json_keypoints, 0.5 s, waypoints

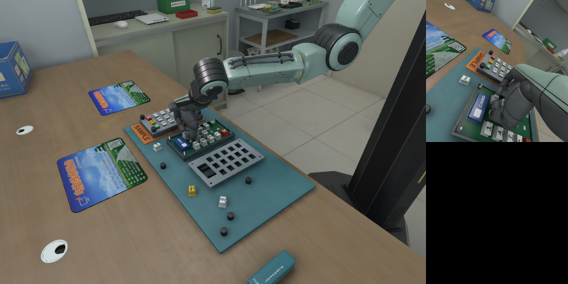R 691 38 31, 3 3 -100, 42 -91 -2, 6, tips 22 38 128, 24 70 131, 8 54 76, -13 51 69. Base. Camera 656 705 522, -6 -78 -62, -100 9 -2
{"arm": {"points": [688.4, 34.1, 151.3, 686.0, 49.4, 31.6, 696.7, 26.2, 31.1], "thumb": [21.8, 37.6, 128.2], "index": [24.4, 70.4, 131.1], "middle": [8.2, 54.0, 76.4], "ring": [-13.3, 51.1, 68.6]}, "base": [0.0, 0.0, 0.000]}

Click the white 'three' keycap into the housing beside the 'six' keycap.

{"arm": {"points": [691.3, 35.5, 161.3, 687.7, 52.2, 41.6, 700.0, 25.7, 41.1], "thumb": [21.9, 35.3, 128.3], "index": [23.5, 75.5, 131.1], "middle": [8.2, 53.0, 80.4], "ring": [-13.3, 50.1, 71.6]}}
